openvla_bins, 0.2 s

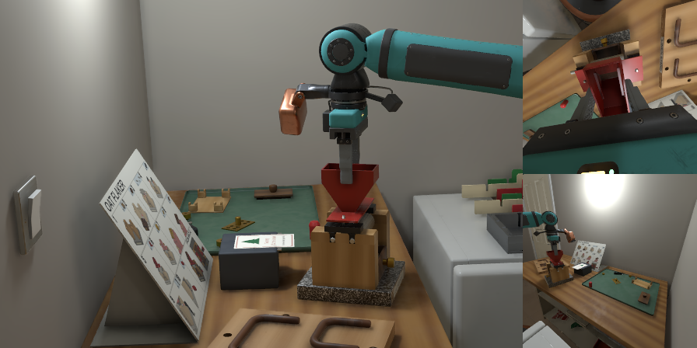R 160 -2 1574, 5 97 24, -31 25 -92, 51. Base. Camera 616, -5 -97 -25

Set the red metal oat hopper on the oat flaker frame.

128 132 129 128 128 128 98 128 128 128
